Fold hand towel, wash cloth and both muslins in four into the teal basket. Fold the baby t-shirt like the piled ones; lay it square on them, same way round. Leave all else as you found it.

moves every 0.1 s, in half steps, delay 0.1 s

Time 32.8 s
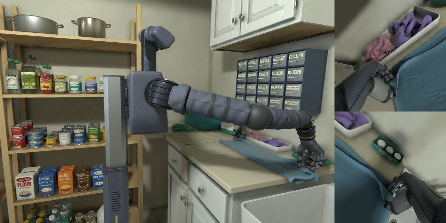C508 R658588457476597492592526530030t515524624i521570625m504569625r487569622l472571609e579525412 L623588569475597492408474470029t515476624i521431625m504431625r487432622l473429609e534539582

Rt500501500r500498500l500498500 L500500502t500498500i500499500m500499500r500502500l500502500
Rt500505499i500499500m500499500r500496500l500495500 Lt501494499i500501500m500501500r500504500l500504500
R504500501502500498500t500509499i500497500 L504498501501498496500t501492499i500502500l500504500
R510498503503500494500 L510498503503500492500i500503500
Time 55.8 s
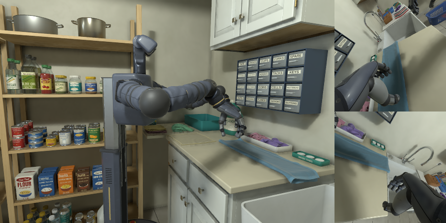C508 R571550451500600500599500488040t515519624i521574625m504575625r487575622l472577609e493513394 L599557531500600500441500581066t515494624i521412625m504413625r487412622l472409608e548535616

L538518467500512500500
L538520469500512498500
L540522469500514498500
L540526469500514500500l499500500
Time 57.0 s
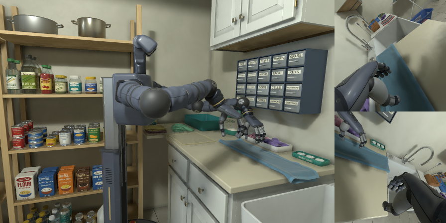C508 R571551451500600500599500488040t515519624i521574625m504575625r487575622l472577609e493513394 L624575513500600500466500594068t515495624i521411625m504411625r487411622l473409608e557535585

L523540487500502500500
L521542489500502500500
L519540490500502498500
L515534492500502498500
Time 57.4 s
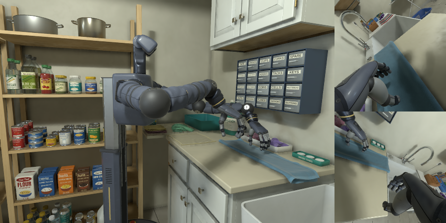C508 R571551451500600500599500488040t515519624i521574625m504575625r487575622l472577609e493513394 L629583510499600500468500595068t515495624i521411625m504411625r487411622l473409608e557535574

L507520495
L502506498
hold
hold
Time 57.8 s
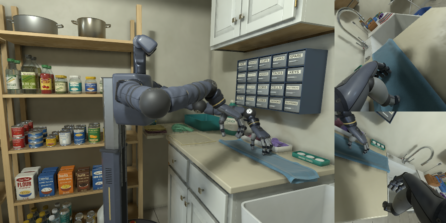C508 R571551451500600500599500488040t515519624i521574625m504575625r487575622l472577609e493513394 L631588508500600500469500595068t515495624i521411625m504411625r487411622l473409608e557534569

hold
L500504500
L500508500
L500508500
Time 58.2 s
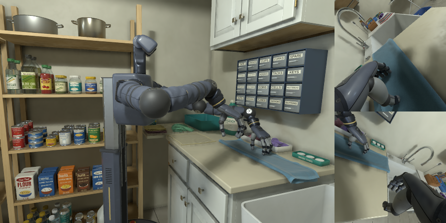C508 R571551451500600500599500488040t515519624i521574625m504575625r487575622l472577609e493513394 L631588508500600500469500595068t515495624i521411625m504411625r487411622l473409608e557534569

L500508500
L500508500
L500508500
L500508500
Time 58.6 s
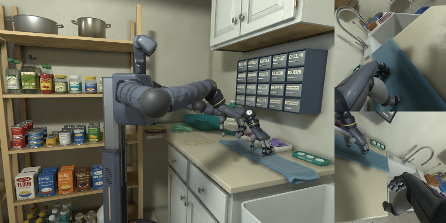C508 R571550451500600500599500488040t515519624i521574625m504575625r487575622l472577609e493513394 L631590508500600500469500595068t515495624i521411625m504411625r487411622l473409608e557534568

L500508502
L500508502m500499501
hold
L500510500
Li501499501
Lm499498501
hold
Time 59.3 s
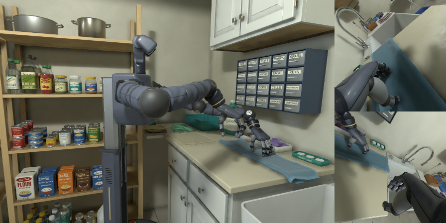C508 R570550451500600500599500488040t515519624i521574625m504575625r487575622l472577609e493513394 L631590508501600499469501595069t515496624i521412626m504412625r487411622l473409608e557534567

hold
Lt500495500i500501499m500504500r500504500l500505501
Lt500494501i500502500m500505500l500507501
Li500503500r500504500
L499510504t500495500i500505500m500505500r500505500l499504500
Lt500497500m500505500r500505500l499504500
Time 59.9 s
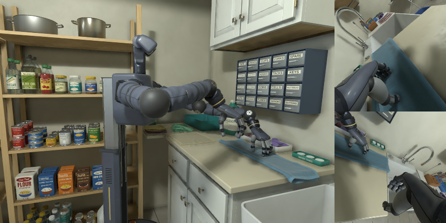C508 R571550451500600500599500488040t515519624i521574625m504575625r487575622l472577609e493513394 L631590508501600499469501595063t515493625i521414626m504415625r487415622l473416609e557534567

Lt501497500i500504500m500505500r500505500l500504500
Lt501496500i500505500m500505500r500505500l500504500
L500512502i500505500m500505500r500505500l500504500
Lt500495500i500505500m500505500r500505500l500504500
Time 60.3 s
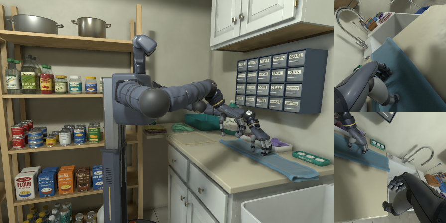C508 R571550451500600500599500488040t515519624i521574625m504575625r487575622l472577609e493513394 L631590508501600499469501595057t515491624i521418625m504420625r487421622l472421609e557534567

Lt500495500i500505500m500505500r500506500l500504500
Lt500495500i500505500m500505500r500506500l500504500
Lt501495500i500505500m500505500r500506500l500504500
Lt501494500i500505500m500505500r500506500l500505500
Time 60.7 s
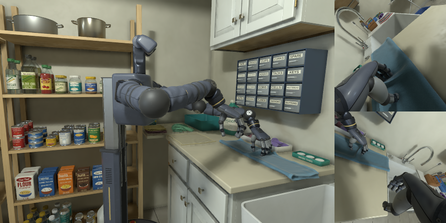C508 R571550451500600500599500488040t515519624i521574625m504575625r487575622l472577609e493513394 L631590508501600499469501595050t514489624i521423626m504425625r487427622l472426609e557534567

Li500505500m500505500r500506499l500505500
Lt500494500i500505500m500505500r500506499l500505500
Lt500494500i500505500m500504500r500506500l500505500
L499510504t500494500i500506500m500504500r500505500l500506500
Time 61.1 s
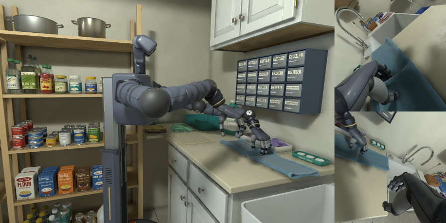C508 R571550451500600500599500488040t515519624i521574625m504575625r487575622l472577609e493513394 L631590508501600499469501595040t515485624i521429626m504431625r487434621l472432609e557534567

Lt500493500i500506500m500504501r500505500l500506500
L500512504t501493500i500506500m500504501r500506500l500506500
Lt501493500i500506500m500504500r500506500l500506500
Lt500493500i500506500m500505500r500506500l500506500
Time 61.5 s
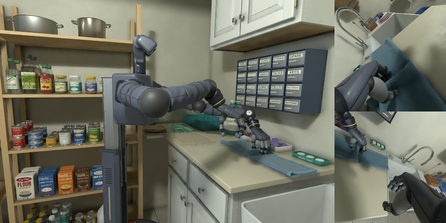C508 R571550451500600500599500488040t515519624i521574625m504575625r487575622l472577609e493513394 L631590508501600499469501595029t515480625i521435626m504436625r487440622l472440610e557534567

Lt500493500i500507500m500505500r500506499l500506500
Lt500492499i500507499m500504500r500506499l501506500
Lt500492499i500507499m500505500r500506500l501506500
Lt500492499i500507499m500504500r500505500
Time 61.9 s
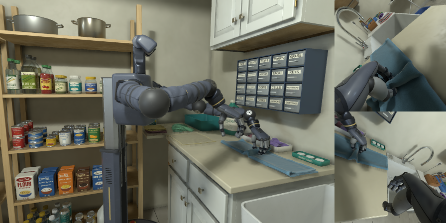C508 R571550451500600500599500488040t515519624i521574625m504575625r487575622l472577609e493513394 L631590508501600499469501595017t515474625i521442626m504442625r487447622l472448610e557534567

Lt500492500m500504501r500505500
Lt500498500i500506500m500504501
L500510504i500506499m500505500
Li500507498m500506499
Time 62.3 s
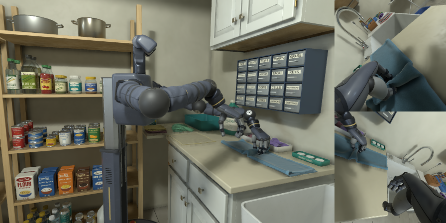C508 R570550451500600500599500488040t515519624i521574625m504575625r487575622l472577609e493513394 L631590508501600499469501595012t514474625i521446626m504446626r487452622l473451610e557534567

L499512504i500506498m500506499
Lt501487498m500502499
Lt503474493i499511496m500504497
Lt504463486i498517492m501507495
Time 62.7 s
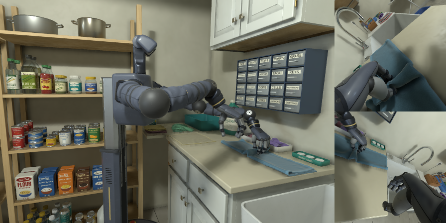C508 R571550451500600500599500488040t515519624i521574625m504575625r487575622l472577609e493513394 L631590508501600499469501595009t514474625i521449626m504449626r487453622l473451610e557534567

L500512504t504461484i498519491m501509495
hold
hold
Li498520491m501510496
hold
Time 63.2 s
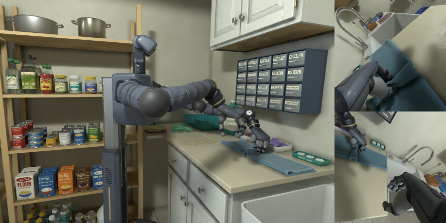C508 R570550451500600500599500488040t515519624i521574625m504575625r487575622l472577609e493513394 L631590508501600500469501595006t515470625i521449626m504449625r487452622l473451610e557534567

Lt504463484
Lt504462484i498520490m499511495
Li498520490
L500510504
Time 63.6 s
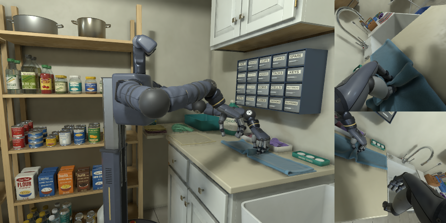C508 R571550451500600500599500488040t515519624i521574625m504575625r487575622l472577609e493513394 L631590508501600499469501595005t515470625i521449626m505450625r487452622l473451610e557534567

Li498521490
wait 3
Lt505461484
hold
hold
Lt505461483m502511495
L500512502
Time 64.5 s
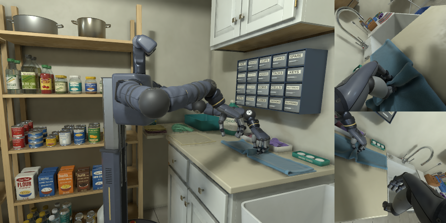C508 R570550451500600500599500488040t515519624i521574625m504575625r487575622l472577609e493513394 L631590508500600500470501595005t515470625i521449626m503450626r487452622l473451610e557534567

hold
L500510504
hold
hold
hold
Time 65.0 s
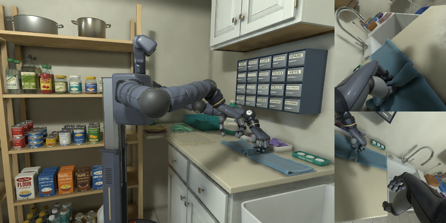C508 R571550451500600500599500488040t515519624i521574625m504575625r487575622l472577609e493513394 L631590508501600500470501595005t515470625i521449626m502451626r487453622l473451610e557534567

L500512502
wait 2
L500498502
L498484502
L498472502
L496462500m503511494
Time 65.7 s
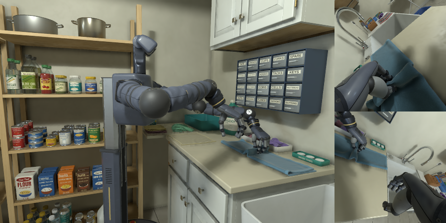C508 R571551451500600500599500488040t515519624i521574625m504575625r487575622l472577609e493513394 L631589508500600500469500595005t515469625i521448626m502451626r487452622l473451610e557534569

L494456499
L494454499
L494454499
L494452499502500502500
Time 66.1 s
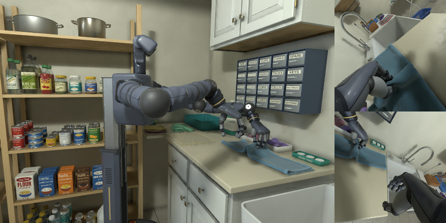C508 R571550451500600500599500488040t515519624i521574625m504575625r487575622l472577609e493513394 L630580508500600500469500595004t515469625i521448626m502451626r487453622l473451610e558533572

L492454497
L489452495
L487454496
L488456498
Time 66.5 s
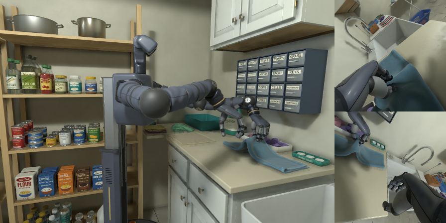C508 R571551451500600500599500488040t515519624i521574625m504575625r487575622l472577609e493513394 L628570507500600501469499595004t515469625i521449626m502451626r487453622l473451610e559530575

L488460498
L487462496
L487464496
L490470497
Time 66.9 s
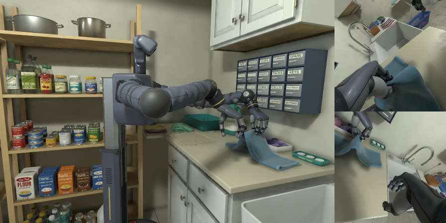C508 R571551451500600500599500488040t515519624i521574625m504575625r487575622l472577609e493513394 L625561507500600501469499595004t515469625i521449626m502451626r487453622l473451610e559528577

L494484499
L498494500
hold
L500500500
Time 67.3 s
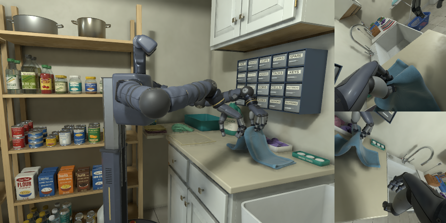C508 R571551451500600500599500488040t515519624i521574625m504575625r487575622l472577609e493513394 L624557506500600501469499595004t515469625i521449626m502451626r487453622l473451610e560526578

Le500494504
hold
hold
hold
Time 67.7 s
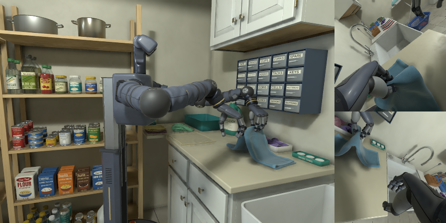C508 R571550451500600500599500488040t515519624i521574625m504575625r487575622l472577609e493513394 L624557506500600501469499595004t515469625i521449626m502451626r487453622l473451610e560526578

hold
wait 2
L496474500
L494450499502498500500
L492436501504498501500
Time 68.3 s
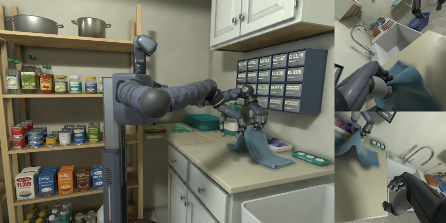C508 R571551451500600500599500488040t515519624i521574625m504575625r487575622l472577609e493513394 L624554506500600501469499595004t515469625i521449626m502451626r487453622l473451610e560525578

L490438501506498501500
L490436503506496501500
L491438505506496503500
L489438507
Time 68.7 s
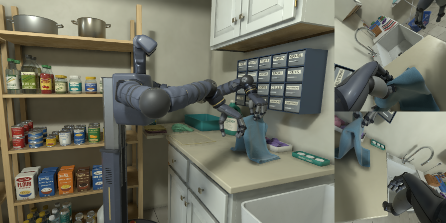C508 R571551451500600500599500488040t515519624i521574625m504575625r487575622l472577609e493513394 L622540507499600505467495594004t515469625i521449626m502451626r487453622l473451610e561518577

L489440509504498501500
L489442511506498501500
L487446512506496503500
L486450514506496503500
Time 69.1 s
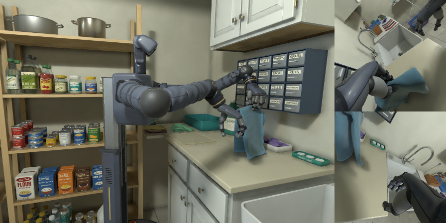C508 R571551451500600500599500488040t515519624i521574625m504575625r487575622l472577609e493513394 L619528509497600508466491594004t515470625i521449626m502451626r487453622l473451610e562510577

L486454516506496501500
L486460518508496501500
L486468520510496503500
L483470526513494504500e497470510
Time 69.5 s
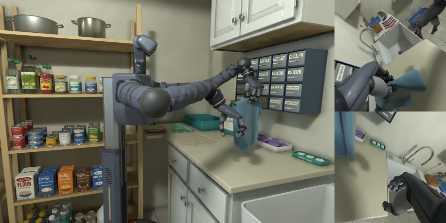C508 R571551451500600500599500488040t515519624i521574625m504575625r487575622l472577609e493513394 L616518512495599513463486592004t514470625i521449626m502451626r487453622l473451610e562504577

L480472533513492504500
L475474543515490504500
L472476554515490504500
L469476562515492504500
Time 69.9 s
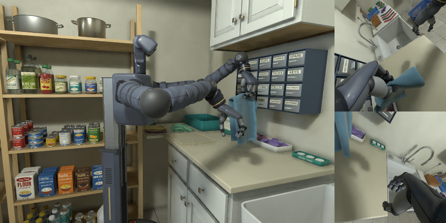C508 R571551451500600500599500488040t515519624i521574625m504575625r487575622l472577609e493513394 L612513521491597522458476587004t514470625i521449626m502451626r487453622l473451610e561500581

L468478568515492504500
L467480573515490504500e488476564
L467482577517490504500e483460571
L467484579517490504500e475454574
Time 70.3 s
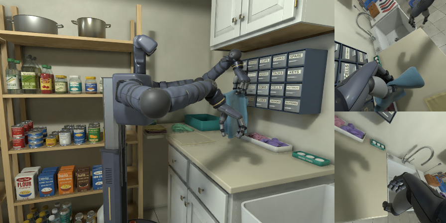C508 R571551451500600500599500488040t515519624i521574625m504575625r487575622l472577609e493513394 L605508536487594532453466582004t514470625i521449626m502451626r487453622l473451610e560497592

L469488578517492504500e470454570
L473492576515492504500e469456562
L477496571513492504500e467464559
L479498571511494505500e468474554
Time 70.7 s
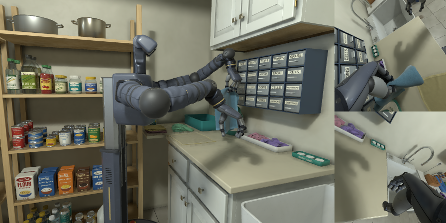C508 R571551451500600500599500488040t515519624i521574625m504575625r487575622l472577609e493513394 L598506553483590541449456574004t514470625i521449626m502451626r487453622l473451610e554487607

L479496573509496505500e468480552
L479496573509496505500e468482548
L479498573509496505500e465482547
L479498575509496505500e465488547
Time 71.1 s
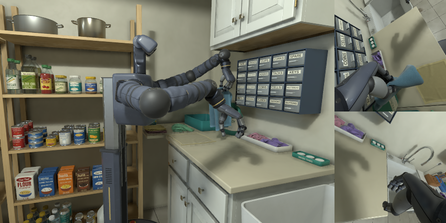C508 R571551451500600500599500488040t515519624i521574625m504575625r487575622l472577609e493513394 L593506569479586546448450569004t514470625i521449626m502451626r487453622l473451610e547482619

L481498575508496503500e467496544
L481498575508496503500e465492541
L481498577511496505500e465494539
L481498577511496505500e466496536
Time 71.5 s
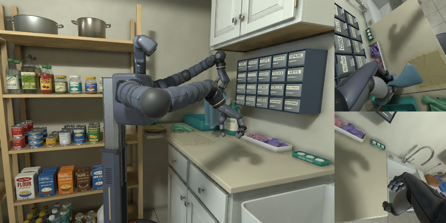C508 R571551451500600500599500488040t515519624i521574625m504575625r487575622l472577609e493513394 L589505586475583550447445565004t514470625i521450626m502451626r487453622l473451610e539480629

L483500571509496505500e466494532
L489500544e476494519
L496498515
L500498500
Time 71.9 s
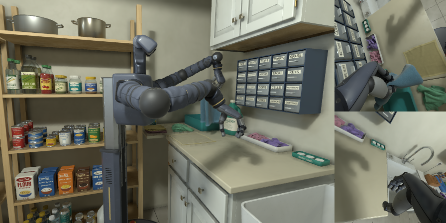C508 R571550451500600500599500488040t515519624i521574625m504575625r487575622l472577609e493513394 L586505598472580553447441561004t514470625i521450626m502451626r487453622l473451610e533480635

hold
hold
hold
hold
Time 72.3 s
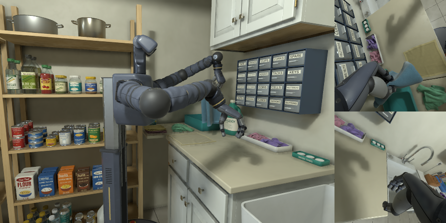C508 R571551451500600500599500488040t515519624i521574625m504575625r487575622l472577609e493513394 L586505598472580553448441561004t514470625i521450626m502451626r487453622l473451610e532479635

L500498498
hold
hold
hold
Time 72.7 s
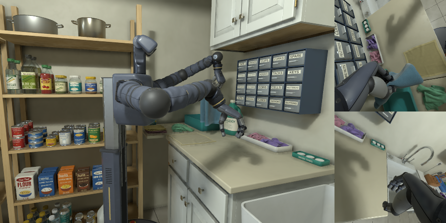C508 R571551451500600500599500488040t515519624i521574625m504575625r487575622l472577609e493513394 L586505598472580553448441561004t514470625i521450626m502451626r487453622l473451610e533479635

hold
hold
hold
hold
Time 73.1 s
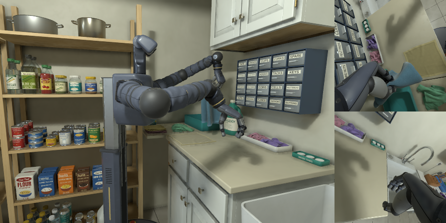C508 R571551451500600500599500488040t515519624i521574625m504575625r487575622l472577609e493513394 L586505598472580553448441561004t514470625i521450626m502451626r487453622l473451610e533479635

hold
hold
hold
hold
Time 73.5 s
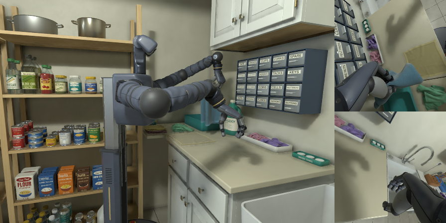C508 R571551451500600500599500488040t515519624i521574625m504575625r487575622l472577609e493513394 L586505598472580553448441561004t514470625i521450626m502451626r487453622l473451610e533479635

hold
hold
hold
hold
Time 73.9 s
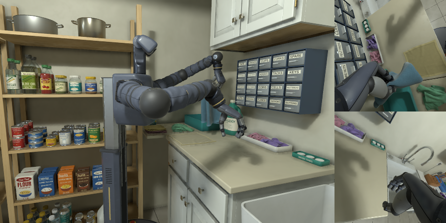C508 R571551451500600500599500488040t515519624i521574625m504575625r487575622l472577609e493513394 L586505598472580553448441561004t514470625i521450626m502451626r487453622l473451610e533479635

hold
hold
hold
hold
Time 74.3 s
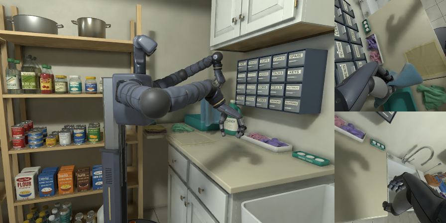C508 R571551451500600500599500488040t515519624i521574625m504575625r487575622l472577609e493513394 L586505598472580553448441561004t514470625i521450626m502451626r487453622l473451610e533479635

hold
hold
hold
hold
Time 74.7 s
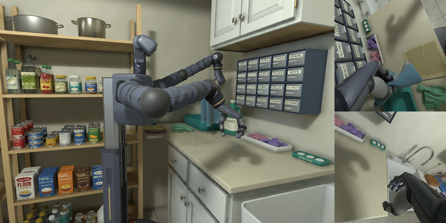C508 R571551451500600500599500488040t515519624i521574625m504575625r487575622l472577609e493513394 L586505598472580553448441561004t514470625i521450626m502451626r487453622l473451610e533479635

hold
hold
hold
hold
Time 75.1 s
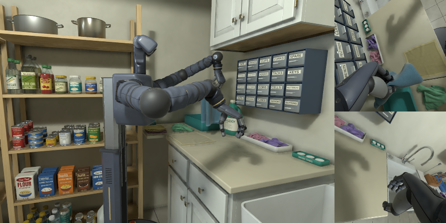C508 R571551451500600500599500488040t515519624i521574625m504575625r487575622l472577609e493513394 L586505598472580553448441561004t514470625i521450626m502451626r487453622l473451610e533479635

hold
hold
hold
hold
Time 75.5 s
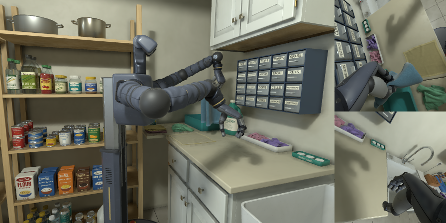C508 R571551451500600500599500488040t515519624i521574625m504575625r487575622l472577609e493513394 L586505598472580553448441561004t514470625i521450626m502451626r487453622l473451610e533479635

hold
hold
hold
hold
